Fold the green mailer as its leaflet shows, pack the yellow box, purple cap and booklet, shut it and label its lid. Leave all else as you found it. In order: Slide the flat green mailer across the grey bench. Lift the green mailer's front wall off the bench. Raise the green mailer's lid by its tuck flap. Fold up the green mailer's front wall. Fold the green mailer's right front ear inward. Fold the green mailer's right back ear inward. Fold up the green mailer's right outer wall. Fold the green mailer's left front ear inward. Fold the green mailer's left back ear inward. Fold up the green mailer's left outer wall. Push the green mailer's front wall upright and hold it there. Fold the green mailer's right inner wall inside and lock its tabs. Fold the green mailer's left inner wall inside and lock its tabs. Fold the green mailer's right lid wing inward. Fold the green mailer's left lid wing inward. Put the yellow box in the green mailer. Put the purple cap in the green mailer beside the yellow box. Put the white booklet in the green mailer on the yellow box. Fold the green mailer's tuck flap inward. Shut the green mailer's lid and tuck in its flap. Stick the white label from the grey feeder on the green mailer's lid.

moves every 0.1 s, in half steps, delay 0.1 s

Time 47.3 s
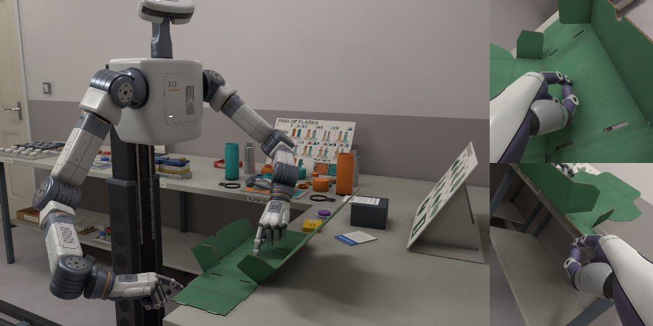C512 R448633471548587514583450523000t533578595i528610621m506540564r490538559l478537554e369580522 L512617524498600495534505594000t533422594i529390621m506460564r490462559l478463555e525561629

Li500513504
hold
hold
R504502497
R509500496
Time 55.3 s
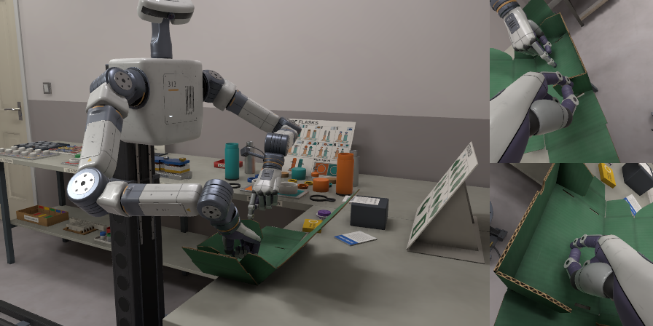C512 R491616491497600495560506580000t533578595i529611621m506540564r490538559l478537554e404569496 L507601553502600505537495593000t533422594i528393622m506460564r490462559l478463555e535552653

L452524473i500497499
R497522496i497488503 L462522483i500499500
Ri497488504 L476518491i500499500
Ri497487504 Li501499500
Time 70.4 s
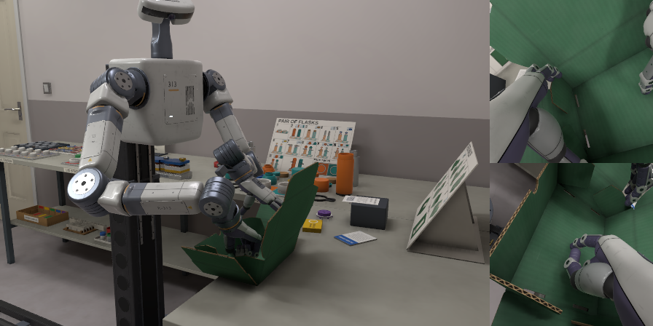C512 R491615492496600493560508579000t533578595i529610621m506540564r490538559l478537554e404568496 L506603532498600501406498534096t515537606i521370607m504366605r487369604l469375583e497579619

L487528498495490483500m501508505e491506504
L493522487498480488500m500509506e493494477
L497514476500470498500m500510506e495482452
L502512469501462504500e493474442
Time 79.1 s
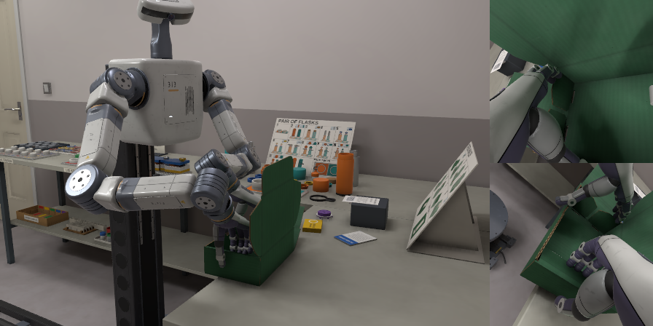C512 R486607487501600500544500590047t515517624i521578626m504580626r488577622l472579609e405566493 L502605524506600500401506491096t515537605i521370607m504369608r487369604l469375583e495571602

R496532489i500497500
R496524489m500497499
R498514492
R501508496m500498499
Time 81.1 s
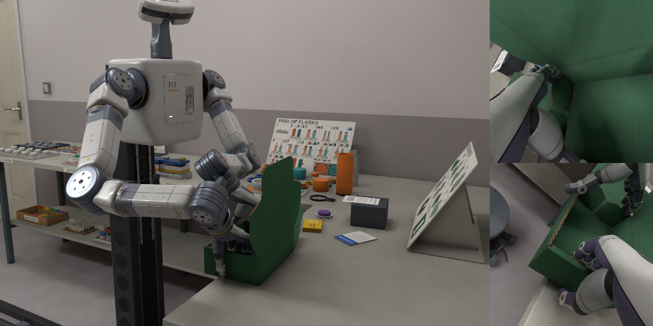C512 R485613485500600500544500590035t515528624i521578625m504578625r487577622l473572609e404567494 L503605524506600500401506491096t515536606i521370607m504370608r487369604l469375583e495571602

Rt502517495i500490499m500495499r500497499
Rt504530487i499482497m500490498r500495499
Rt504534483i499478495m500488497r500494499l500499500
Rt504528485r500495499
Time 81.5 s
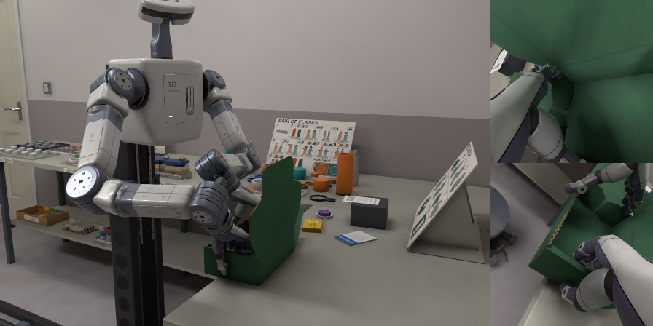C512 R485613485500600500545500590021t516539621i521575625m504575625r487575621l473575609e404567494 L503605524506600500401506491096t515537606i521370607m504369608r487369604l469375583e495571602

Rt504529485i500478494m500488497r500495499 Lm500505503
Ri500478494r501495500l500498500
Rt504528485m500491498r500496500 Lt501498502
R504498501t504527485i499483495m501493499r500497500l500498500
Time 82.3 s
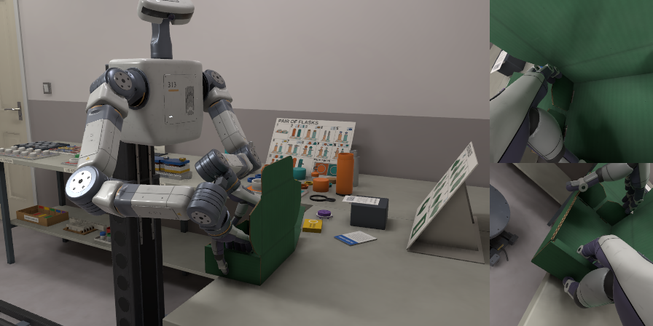C512 R485613484500600500545500589004t516547620i521565624m504566624r488567621l473571609e404567494 L503605524506600500401506491096t514536606i521370607m503369608r487369604l469375583e495571602

Rl500497500
R502496498i499481493m500491497
hold
Rt504527484l500497499 Lm502506503
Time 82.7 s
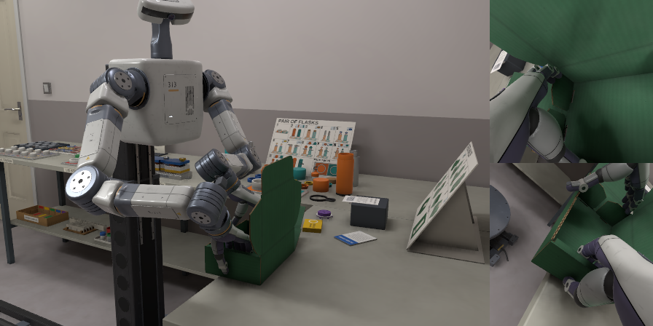C512 R485613484500600500544500590003t516547620i521565624m504566624r487566621l473568609e404567494 L503605524506600500401506491096t514537606i521370607m503369608r487369604l469375583e495571602

R501498496 L502514500t504498502
hold
hold
hold
hold
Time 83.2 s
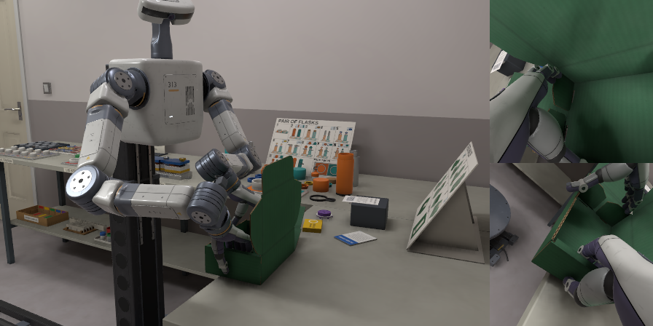C512 R485613484500600500544500590003t516547620i520565624m504566624r487566621l472566609e404567493 L503605524506600500401506491096t515536606i521370607m505370608r487369604l469375583e495571602

hold
Lm500505503
hold
R502502498498500502500
R502506500496500503500
R502510500493500504500
R502512502489502504500 Lt502498501
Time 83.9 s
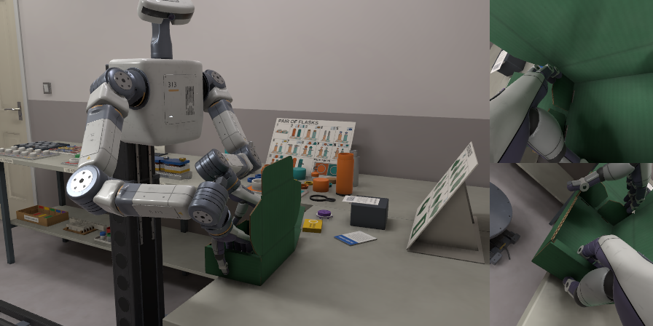C512 R485613484499600498544502590003t516547621i520565624m504566624r487566621l472566609e405566493 L503605524506600500401506491096t516536606i521370607m504369608r487369604l469375583e495571602

R502518502489502506500
R502524502489500506500
R502526502493500505500 Lt501499501
R500526500495500505500t505529482l500499500 Lm499506503
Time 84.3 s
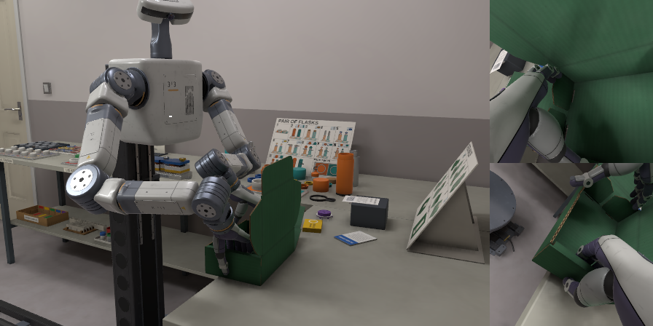C512 R485613484497599490544510589003t516546621i520564624m504565624r487565620l473565609e405566493 L503605525506600499401506491096t516536606i521370607m505369608r487369604l469375583e495571602

R500526500 Lt500499501
hold
hold
R503504495500500500500 Lt499499500m499506503
hold
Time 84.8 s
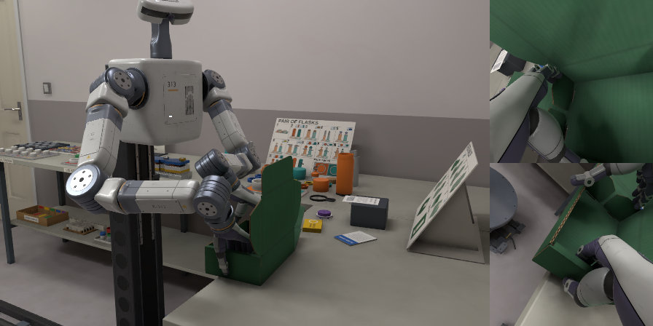C512 R485613484496599489544511589003t516546621i520564624m504565623r487565620l473565609e405566493 L503605525506600499401506491096t516536606i521370607m505369608r487369604l469375583e495571602

Lm498506504
Lm499506504
hold
R502502498500500500500
Lm500506504
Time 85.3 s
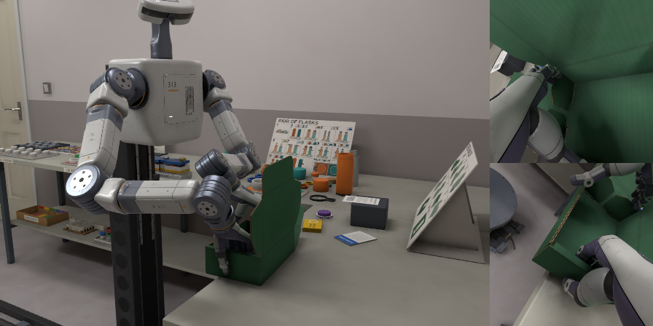C512 R485613484497599490543511589004t516546621i520565624m504565624r487566621l473565609e404566493 L503605524506600500401506491096t515537605i521370607m504370608r487369604l469375583e495571602

hold
hold
R502502500500500500500
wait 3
Rt503522488i500485496m501493498l500499500 Lm501506503
Rt501508497i500495499m500497500r500499500
Rt500499500i500501500m500501500r500501500l500501500
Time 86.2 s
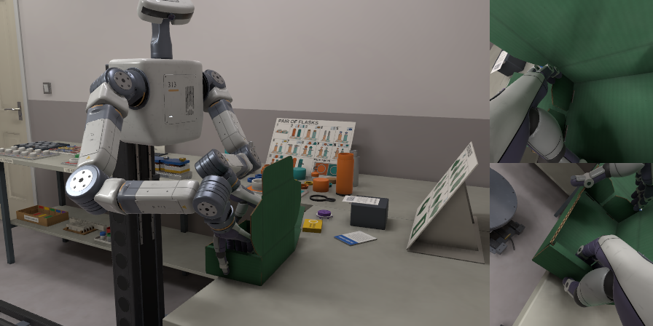C512 R485613484497599490543510590004t516546621i521565624m504565624r487566621l473565609e404566493 L503605524506600500401506491096t515537605i521370607m503370608r487369604l469375583e495571602

R502502498t500497500i500503500m500503500r500504500l500504500
Rt500496500i500505500m500506500r500506500l500506500
Rt500484501i500508500m500507500l500506500
Rt499483502i500508500r500501501 Lm501505503
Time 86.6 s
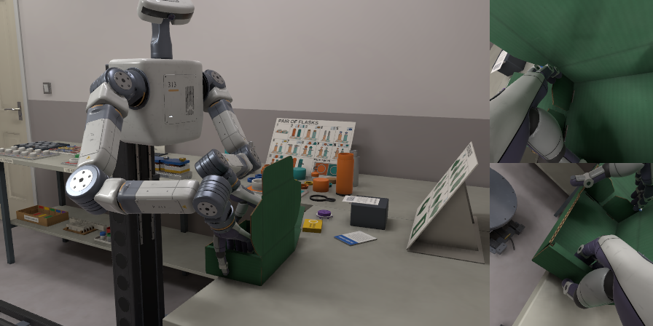C512 R485613484497599490543510590010t516543621i521568625m504568624r487569621l473568609e404566493 L503605524506600500401506491096t515537605i521370607m504370608r487369604l469375583e495571602

Ri500502501m500500501
Rt499493502i500496501m500496501
Rt500497501m500496501
R500504500l500500501
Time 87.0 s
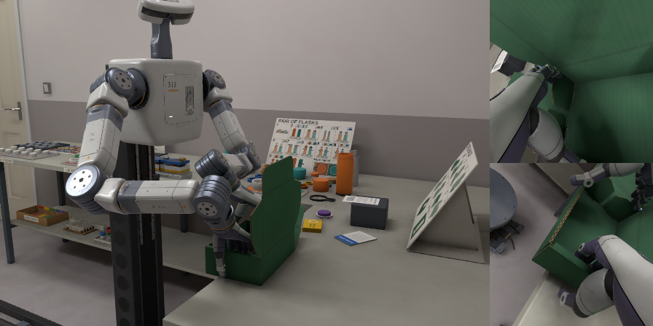C512 R485613484497599490543510590031t515526624i521573625m504571625r487570622l473571609e404566493 L503605524506600500401506491096t515537605i521370607m504370608r487369604l469375583e495571602

R500514500500502502500t500499500
R498522500501502504500
R500512500504502501500
R500504498508500498500 Lm500505503
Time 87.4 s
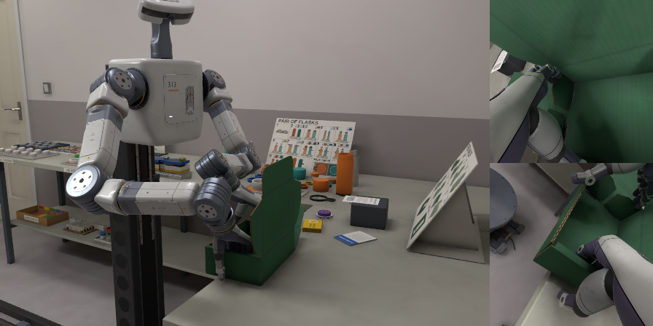C512 R485614484496599490544511589029t515525624i521568625m504569625r487570622l473572610e405566494 L503605524506600500401506491096t515537605i521370607m505370608r487369604l469375583e495571602

R499494496509500496500
R500482498511500496500i501502500
R502464500509500496500 Lm500505504
R506452501507500496500
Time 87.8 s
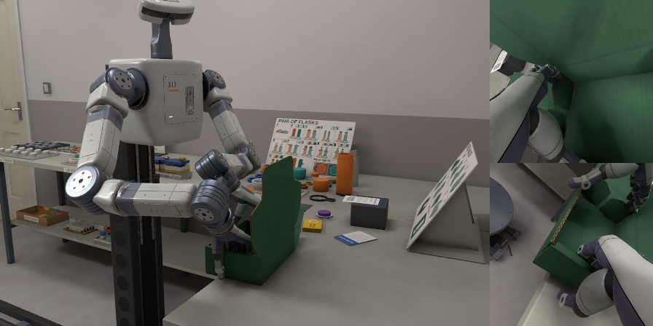C512 R485613484498600497544504590030t515524624i521569625m504569625r487570622l473571610e404566493 L503605524506600500401506491096t514537605i521370607m504370608r487369604l469375583e495571602

R512434498 Lt502499502
R515426491i500499500
R510446478
R502482467 Lm500506503
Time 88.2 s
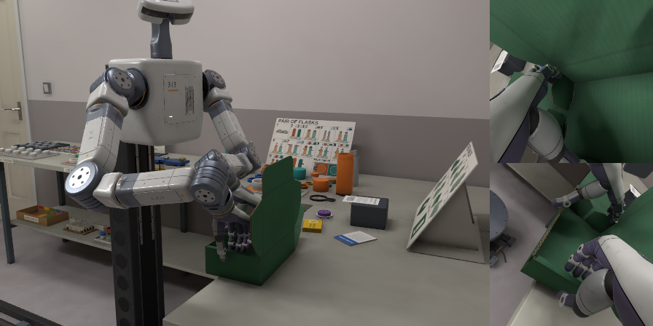C512 R486599484500600500544500590030t515524624i521570625m504569625r487570622l473571610e406563491 L503605524506600500401506491096t515537606i521370607m504369608r487369604l469375583e495571602

R497510474
R500522488
R502524498
R502528498i499501501 Lt501500500
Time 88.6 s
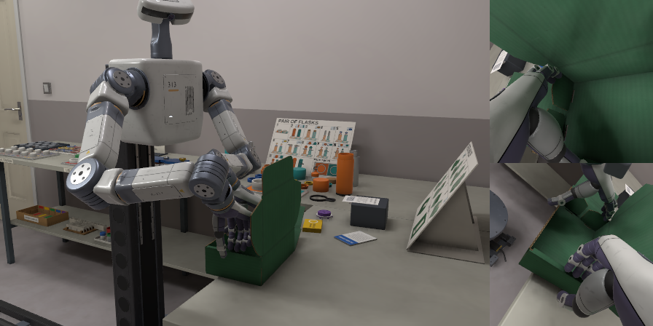C512 R486597480501600500544499590029t515524624i522569625m504569625r487570622l473571610e407561489 L503605524506600500401506491096t515536606i521370607m504369608r487369604l469375583e495571602

R501530496m500502500
R501530496 Lm499506503
R501530496i499503501 Lt499499500
Rm500503501
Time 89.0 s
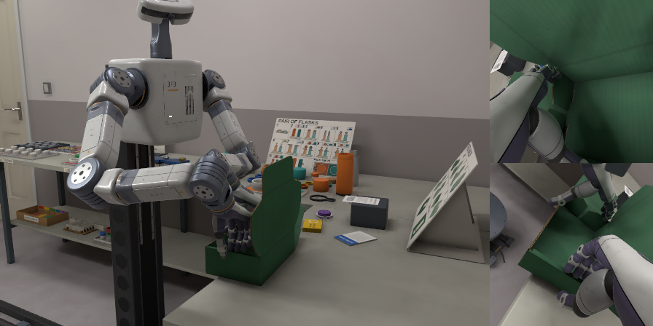C512 R486598480501600501544498590028t515524624i521567625m504568624r487570622l473571610e407562490 L503605525506600499401506491096t516536606i521370607m505369608r487369604l469375583e495571602

Ri499504502 Lm499507503
hold
Ri499505502m501503502 Lt499499501
Lm498506503e520488498
Ri499506502 Le541470492
Le549460490
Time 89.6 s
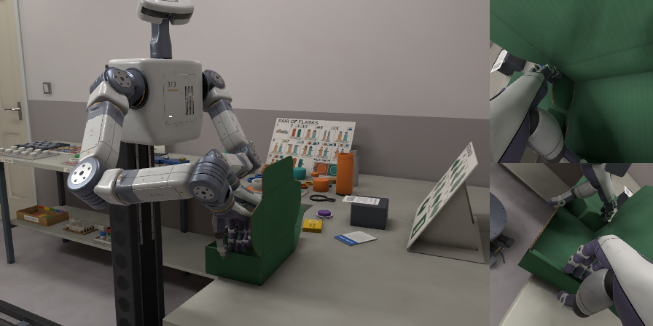C512 R486598480501600501544498590029t515524624i521567625m504569625r487570622l473571610e407562490 L502605525506600499401506491096t515537606i521370607m504370608r487369604l469375583e496570602

Ri499507502 Lt499499500e549456488
Rm500502501 Le544454485
Lt499497503i500502503m499507505r500502502l501501502e540452484
Ri499508502 L504508499t500490509i500512510m500513511r500512510l503509510e533460489
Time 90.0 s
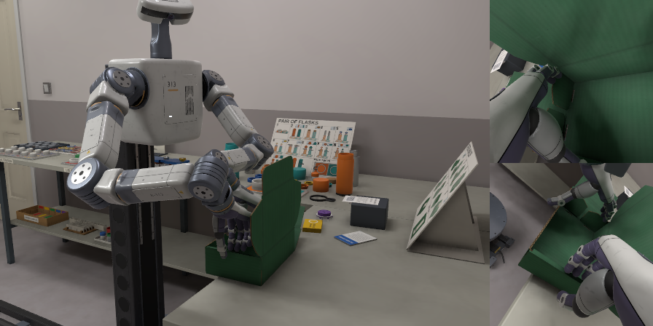C512 R486598480501600501544498590029t515524624i521567625m505570625r487570622l473571610e407562490 L502605525506600499401506491096t515537605i521370607m504370608r487369604l469375583e506560599

R501528496m499502501 L502500502503502504500t500487511i500513510m500512510e524472495
R501526496i499508502 L499488506501508506500t500493507i500515510m500513510r500512509l502511511e524482505
R503524495i499508501m499501501 L498472509502512508500t500504496i500513509m499517510r500512508l501512509e531478512
R504522497i499508501 L500458520500520508500t500508492i500512507m500516508r500512507l500511508e547466521
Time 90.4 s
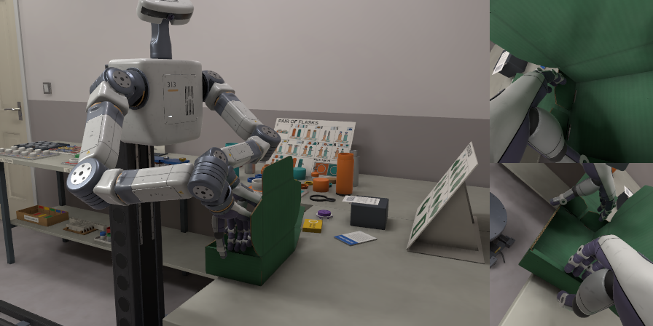C512 R486598480501600501544498590030t515524624i521568626m504571626r487570622l473571610e407562489 L502603526506600500400506494096t515528614i521383617m504376616r487381614l472384594e512553597

Rm500500501 L503452534501528504500i500512506m500513506r500511506l500510507e560462535
R502520498i500503500m500500501 L507458547500534502500t500503497i500513503m500512503r500512503l500509506e563468549
Ri501495499 L511468553502538500500i500510502m500511502r500511501
Ri501494499m499502503 L515476552502538498500i500513500m500511501r500512500l500507503
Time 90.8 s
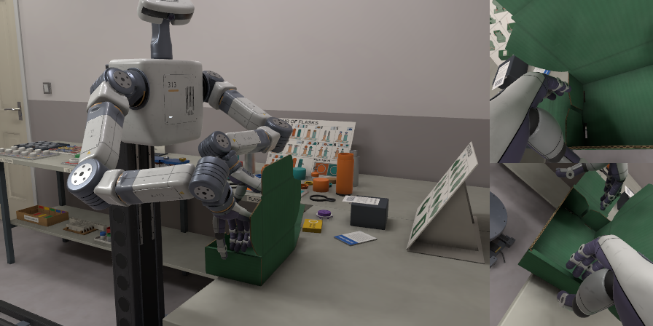C512 R487598480501600501544499590032t515524624i520576626m504568624r487570622l473571610e407562490 L502594533503600499401503512096t515536606i521398625m504394624r487395621l472397603e523547604

Rm499503503 L518482551500536498500i500511500m500513501r500512500l500508504
L520488551500536500500i500510500m500512500r500512500l500507503
Ri500499500m499505504 L522490551500536498500i500511500m500512500r500512500l501512503
Rm499506504 L524492550500536498500i500511500m500512500r500512500l501513501e541468582
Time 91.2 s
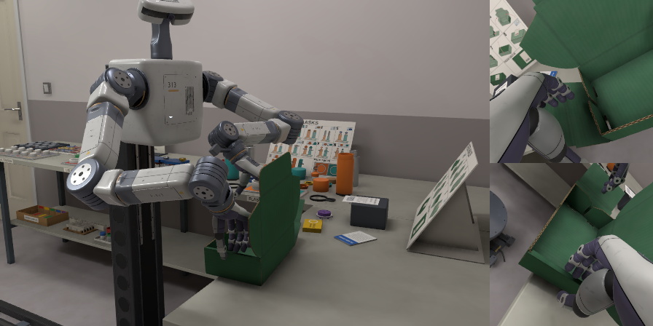C512 R486598480501600501544499590029t515524624i521570626m504566623r487570622l473571610e407562489 L505589544504600498408505539096t515536606i521413626m504410626r488410622l472407608e534542619

Rm499507505 L524494550500536498500t500498502i500499500m500501500r500504500l500507500e538468588
L524496550498536498500t500484510i500506499m500504499r500503500l500503500e529476596
Rm499508504 L522500551495536497500t500496505i500503500m500505500r500503500l500503500e521486604
L524502550495536495500t500491506m500505500
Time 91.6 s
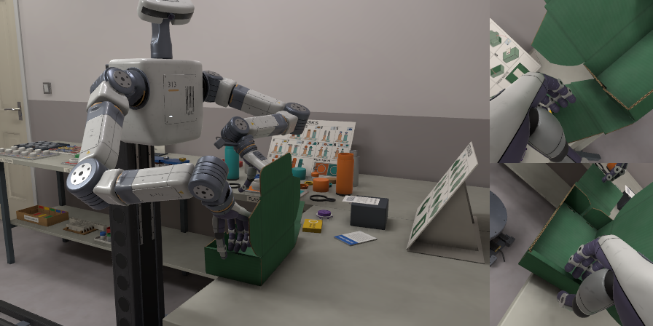C512 R486598480501600501544499590029t515524624i521569626m504567625r487570622l473571610e407562490 L510587556505600495422507562096t515533610i521419626m504417625r488419622l472418609e541536637

Rm498507504 L525506552495536495500t500488506i500501500m500504500
Rm498506504 L522508551493534495500t500489507
R501520496 L522510551491534496500t500492504
L522514549491534496500t500495502
